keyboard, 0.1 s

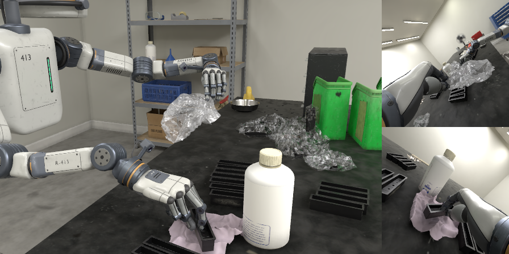R 1 388 606, 45 89 -12, 78 -45 -44, 0, tips 4 52 121, 23 54 124, 8 64 128, -10 43 56, -22 42 51. L 58 230 1078, 0 79 -61, 0 61 79, 0, tips 15 -48 124, 22 -58 128, 4 -44 123, -12 -47 122, -28 -49 110. Camera 425, 0 29 96, 100 1 0

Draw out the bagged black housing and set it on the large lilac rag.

R> f1
